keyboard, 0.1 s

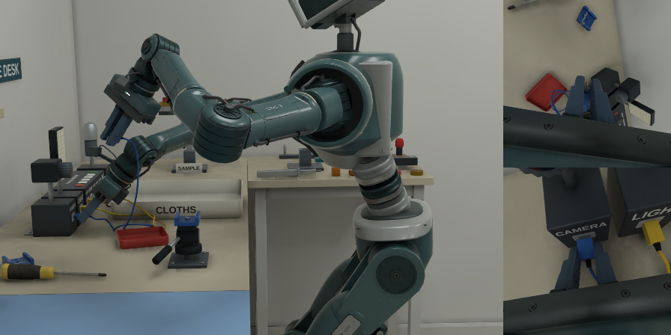R -409 424 1682, -68 73 1, -1 -2 100, 20. L -296 206 1474, -55 82 12, -68 -53 51, 10. Base. Camera 466, 0 18 98, 100 2 0

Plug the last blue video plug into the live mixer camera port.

R> a2 w1 x20 L> x10
